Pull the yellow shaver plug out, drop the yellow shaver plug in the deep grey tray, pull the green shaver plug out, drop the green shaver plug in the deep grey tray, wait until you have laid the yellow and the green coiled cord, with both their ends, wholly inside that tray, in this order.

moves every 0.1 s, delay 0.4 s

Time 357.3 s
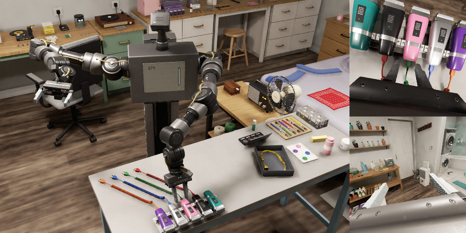C532 R373679556495507400401488504110e328668670 L507783522515594469410500456040e534695585

hold
hold
L499499503
L498499506
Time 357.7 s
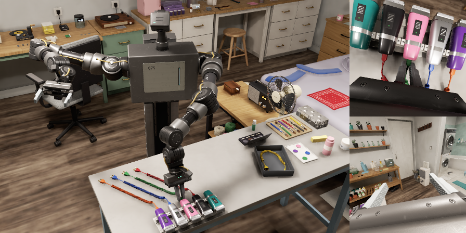C532 R373679556495507400401488504110e328668670 L507783523515594469410500456011e534695585

L496499509
L495499512
L494499515
L495499513
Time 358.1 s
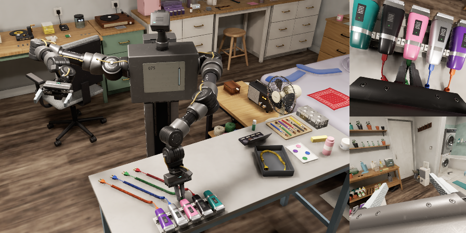C532 R373679555495507400401488504110e328668670 L507783523515594469410500456011e534695585

L497500506
hold
hold
L500500501
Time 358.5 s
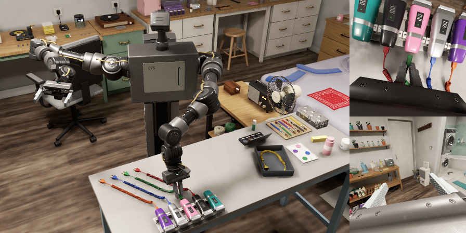C532 R373679556495507400401488504110e328668670 L505783527515594469410500456011e536694585

hold
hold
hold
L499495500500501501500
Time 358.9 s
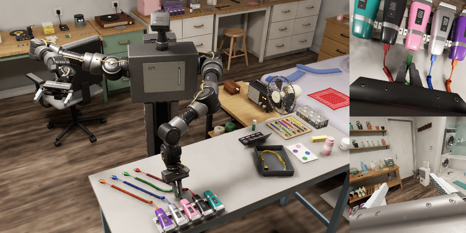C532 R373679556495507400401488504110e328668670 L504783528515594469410500456011e536694585

L498489501500501502500
L496479502501500503500e506482499
L494471503501500504500
L491461503501501505500
L489454505501501506500
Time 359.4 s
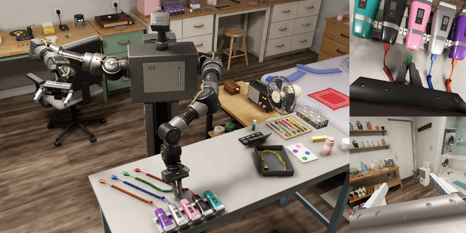C532 R373679556495507400401488504110e328668670 L504783529515594469410500456011e537693585

L486450506502501506500e506465503
L484449507502501507500e504461505
L481449508502501508500e504464506
L481450508502501509500e507470506
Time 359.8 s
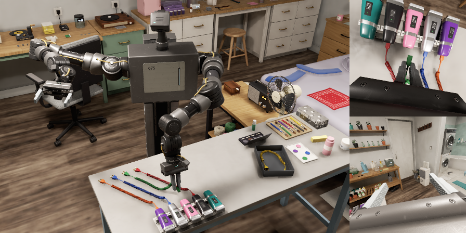C532 R373679556495507400401488504110e328668670 L502773529510595469410496457011e540685585

L482451508502501509500e506468508
L482450507502502509500e506465511
L483449507502502510500e506467511
L484449507502502510500e506474509
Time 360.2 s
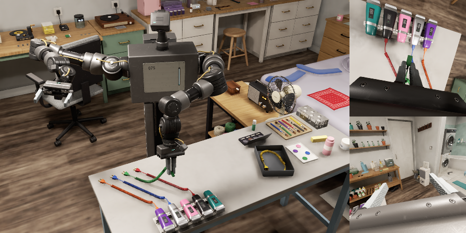C532 R373679556495507400401488504110e328668670 L496753532501596471410488458011e543670586

L487452506502501509500
L490456504502501509500
L492461503502501509500
L494469502502501508500
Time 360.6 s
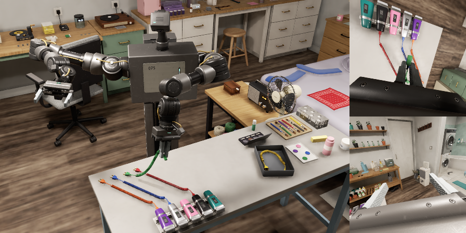C532 R373679556495507400401488504110e328668670 L487730535486595473412476460011e545656590

L497477501501501507500
L499485501501501507500
L500490501501501506500
L500492500501501504500
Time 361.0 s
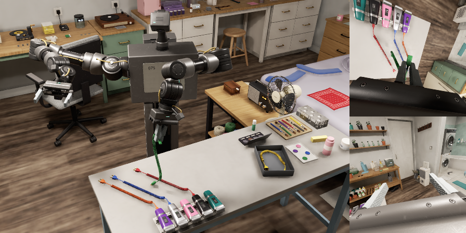C532 R373679556495507400401488504110e328668670 L482713537475594475415467460011e548649594

L500492500501501503500
L499492500
L500491500500500501500
L501490501
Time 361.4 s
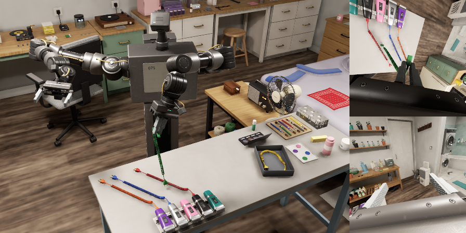C532 R373679556495507400401488504110e328668670 L481704537464591477418458461011e552647594

L505488501
L509486501
L514483502499501499500
L519480503499501498500
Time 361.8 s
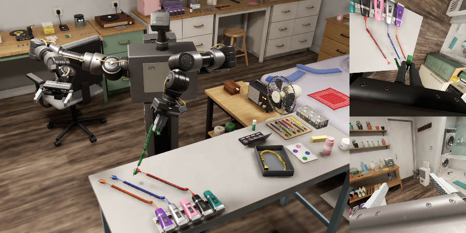C532 R373679556495507400401488504110e328668670 L481700537462590478419456461011e553646595

L524479503499501497500e512482513
L528481504499501497500e516479515
L533484505498501497500e522482515
L537488506498502497500
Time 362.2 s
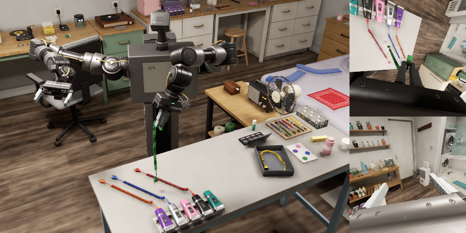C532 R373679556495507400401488504110e328668670 L484695538462590478419456462011e554643597

L544493506498502496500
L549497506498502495500
L551499506498502495500e536489518
L552500507498502495500e535489520
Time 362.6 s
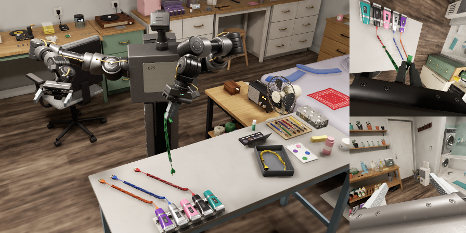C532 R373679556495507400401488504110e328668670 L495687539465591476416458464011e561635602

L554499508497502495500e536493520
L554500508497502495500e534498519
L554500507498502495500e532498519
L554500507498502495500e530499519
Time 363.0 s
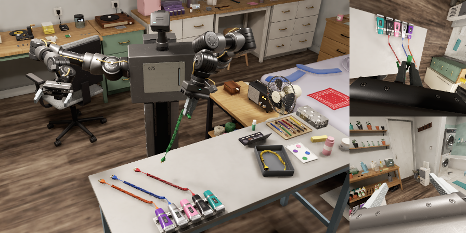C532 R373679556495507400401488504110e328668670 L514685542470592475413463468011e575632608

L553500507498502495500e528499521
L554500507497502494500e525495525
L554499507497502494500e523494526
L553499508497502495500e523498523
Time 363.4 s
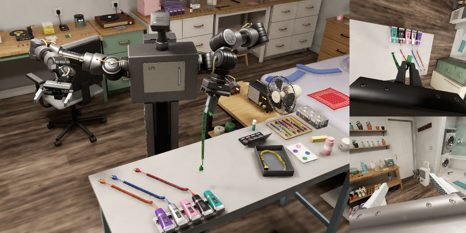C532 R373679556495507400401488504110e328668670 L534685546475593472410467471011e589630617

L553500508498502495500e523502521
L554500507498502495500e521503520
L554500507497502495500
L554500507497502495500
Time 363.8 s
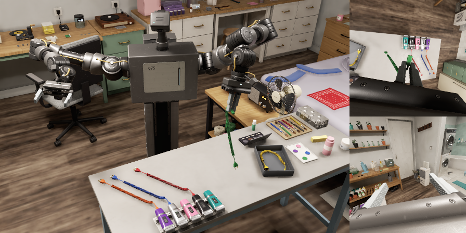C532 R373679556495507400401488504110e328668670 L556685549481593469407473475011e600629627

L553500507497502495500
L552500507497502495500
L548500507498502495500
L545499506498501495500
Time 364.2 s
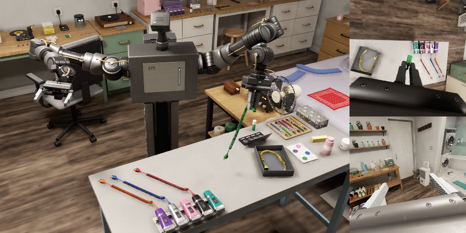C532 R373679556495507400401488504110e328668670 L581685553487593466404479480011e609630636

L540499505498501495500
L535500505498501496500
L530500504498501497500
L526500503499501497500
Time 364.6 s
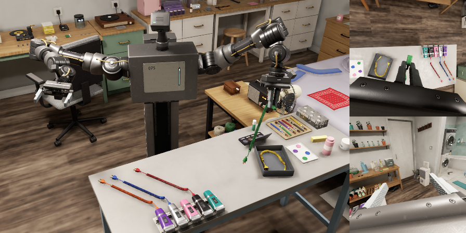C532 R373679556495507400401488504110e328668670 L602685557492592463403485484011e616633643

L521500503499501498500
L515500502
L510500501499500499500
L507499501
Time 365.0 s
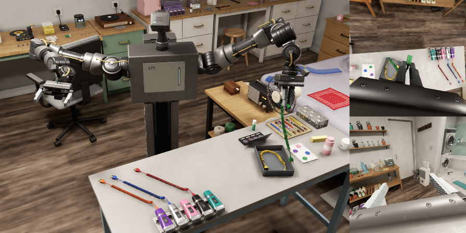C532 R373679556495507400401488504110e328668670 L616685559496592461402489485011e620635647

L503499501500500499500
hold
hold
hold
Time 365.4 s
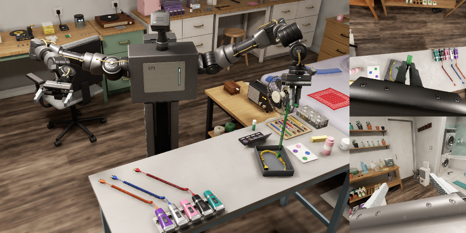C532 R373679556495507400401488504110e328668670 L624685560498591459401492487011e621636648

L500500500
hold
hold
hold
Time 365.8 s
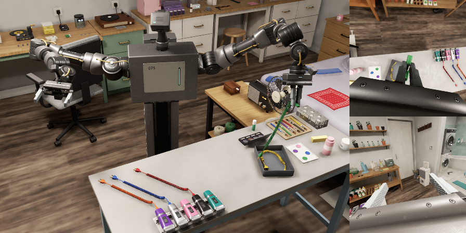C532 R373679556495507400401488504110e328668670 L625685560499591459401492487011e621636648

hold
hold
hold
hold
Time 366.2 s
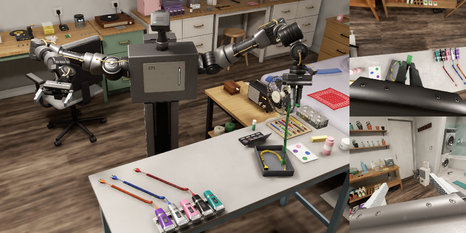C532 R373679556495507400401488504110e328668670 L625685560499591459401492487011e621636648

hold
hold
hold
hold
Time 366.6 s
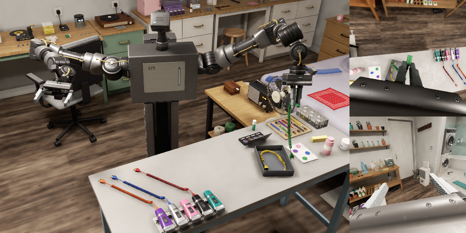C532 R373679556495507400401488504110e328668670 L625685560499591459401492487011e621636648

hold
hold
hold
hold
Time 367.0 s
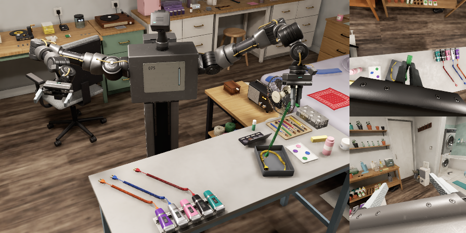C532 R373679556495507400401488504110e328668670 L625685560499591459401492487011e621636648

hold
hold
hold
hold
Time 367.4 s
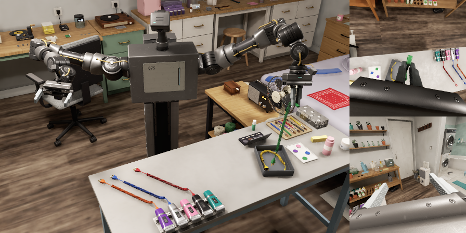C532 R373679556495507400401488504110e328668670 L625685560498591459401492487011e621636648

hold
hold
hold
hold
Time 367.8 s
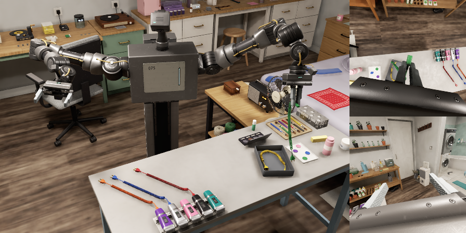C532 R373679556495507400401488504110e328668670 L625685560499591459401492487011e621636648

hold
hold
hold
hold
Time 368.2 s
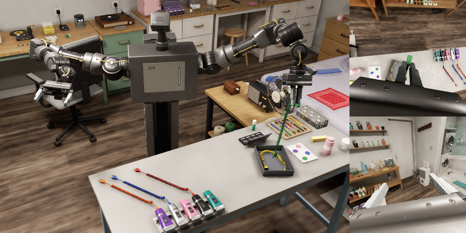C532 R373679556495507400401488504110e328668670 L625685560498591459401492487011e621636648

hold
hold
hold
hold
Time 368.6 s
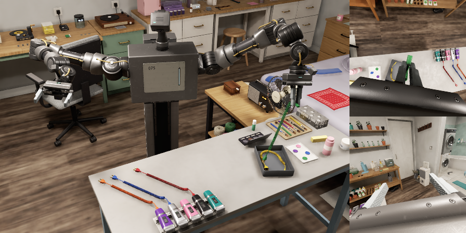C532 R373679556495507400401488504110e328668670 L625685560498591459401492487011e621636648

hold
hold
hold
hold
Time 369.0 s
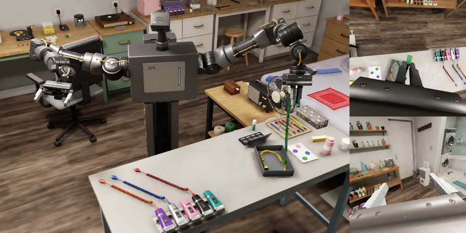C532 R373679556495507400401488504110e328668670 L625685560499591459401492487011e621636648

hold
hold
hold
hold
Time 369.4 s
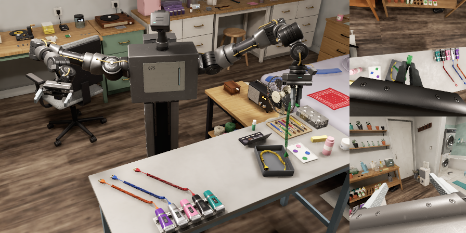C532 R373679556495507400401488504110e328668670 L625685560498591459401492487011e621636648

hold
hold
hold
hold
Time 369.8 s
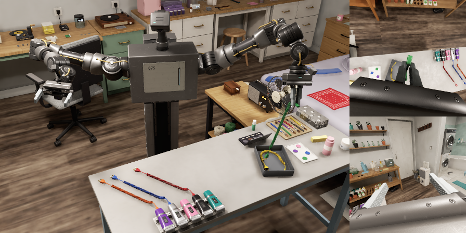C532 R373679556495507400401488504110e328668670 L625685560498591459401492487011e621636648

hold
hold
hold
hold
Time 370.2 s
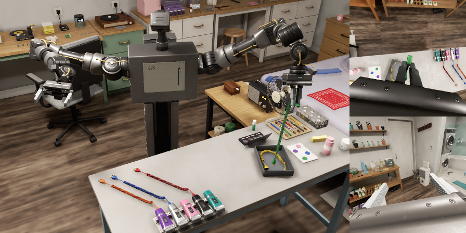C532 R373679556495507400401488504110e328668670 L625685560498591459401492487011e621636648

hold
hold
hold
hold
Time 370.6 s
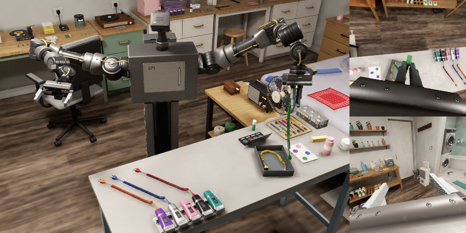C532 R373679556495507400401488504110e328668670 L625685560498591459401492487011e621636648

hold
hold
hold
hold
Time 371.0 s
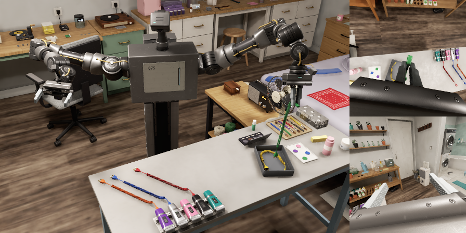C532 R373679556495507400401488504110e328668670 L625685560498591459401492487011e621636648

hold
hold
hold
hold
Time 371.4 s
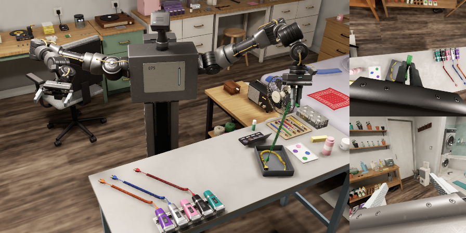C532 R373679556495507400401488504110e328668670 L625685560498591459401492487011e621636648

hold
hold
hold
hold
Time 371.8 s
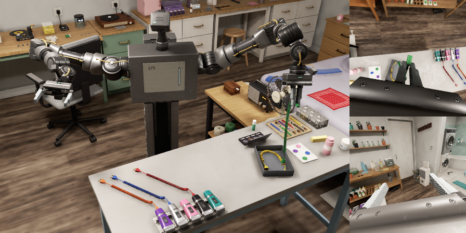C532 R373679556495507400401488504110e328668670 L625685560499591459401492487011e621636648

hold
hold
hold
hold
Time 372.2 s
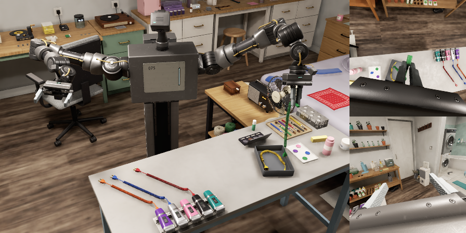C532 R373679556495507400401488504110e328668670 L625685560498591459401492487011e621636648

hold
hold
hold
hold
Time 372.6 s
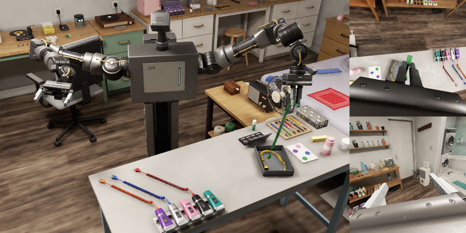C532 R373679556495507400401488504110e328668670 L625685560498591459401492487011e621636648

hold
hold
hold
hold
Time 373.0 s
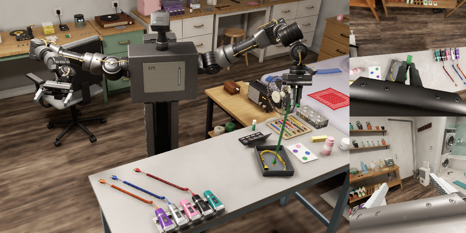C532 R373679556495507400401488504110e328668670 L625685560498591459401492487011e621636648

hold
hold
hold
hold
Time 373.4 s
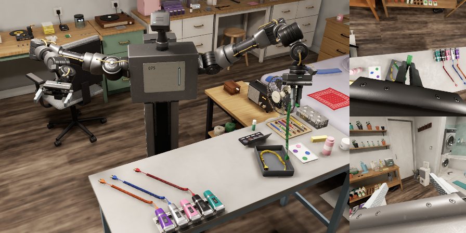C532 R373679556495507400401488504110e328668670 L625685560498591459401492487011e621636648

hold
hold
hold
hold
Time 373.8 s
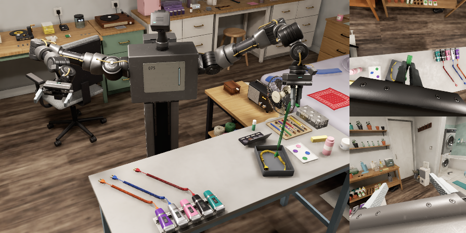C532 R373679556495507400401488504110e328668670 L625685560498591459401492487011e621636648

hold
hold
hold
hold
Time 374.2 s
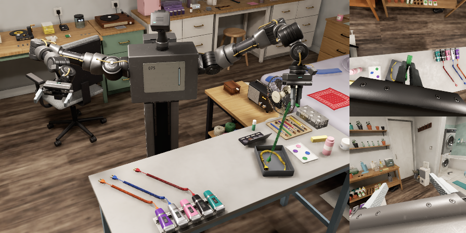C532 R373679556495507400401488504110e328668670 L625685560498591459401492487011e621636648

hold
hold
hold
hold
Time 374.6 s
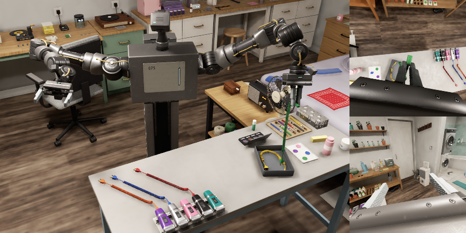C532 R373679556495507400401488504110e328668670 L625685560499591459401492487011e621636648

hold
hold
hold
hold
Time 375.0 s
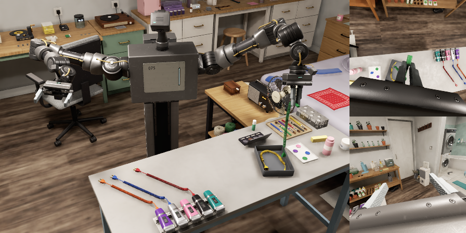C532 R373679556495507400401488504110e328668670 L625685560498591459401492487011e621636648

hold
hold
hold
hold
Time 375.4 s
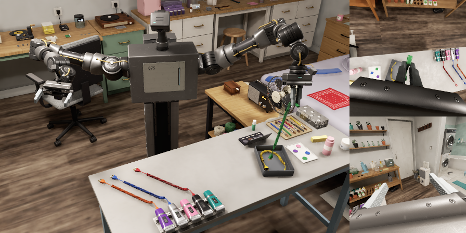C532 R373679556495507400401488504110e328668670 L625685560498591459401492487011e621636648

hold
hold
hold
hold
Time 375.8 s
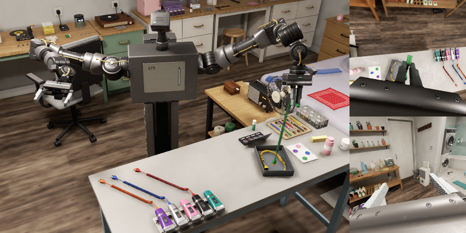C532 R373679556495507400401488504110e328668670 L625685560498591459401492487011e621636648

hold
hold
hold
hold
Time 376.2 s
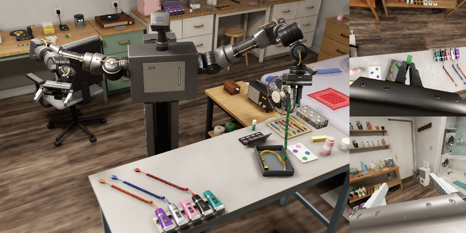C532 R373679556495507400401488504110e328668670 L625685560498591459401492487011e621636648

hold
hold
hold
hold
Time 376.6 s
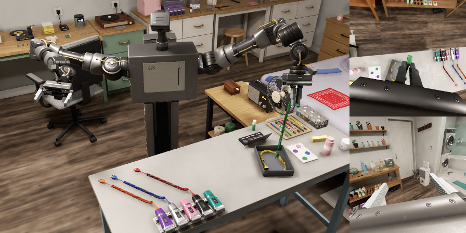C532 R373679556495507400401488504110e328668670 L625685560498591459401492487011e621636648

hold
hold
hold
hold
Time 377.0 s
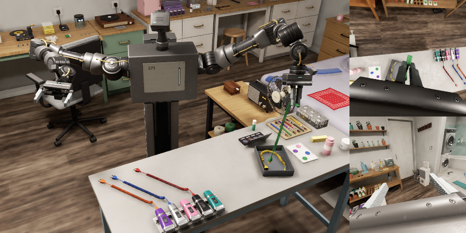C532 R373679556495507400401488504110e328668670 L625685560498591459401492487011e621636648

hold
hold
hold
hold
